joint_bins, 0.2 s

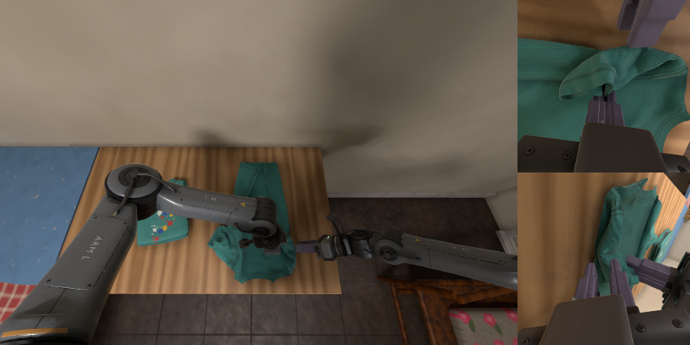R joints 59 64 -121 111 -7 14 -81, 271 -151 45, 0 79 -61, -37 57 74, 18. L joints 69 7 -111 101 -59 -25 89, 289 -62 43, 0 -19 -98, -100 0 0, 3. Torso joints 645. Base. Head 0 66. Camera 219 0 815, 41 0 -91, 0 -100 0

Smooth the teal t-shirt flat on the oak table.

148 133 124 148 106 99 153 50 134 126 130 134 111 131 142 13 128 128 128 128 128 128
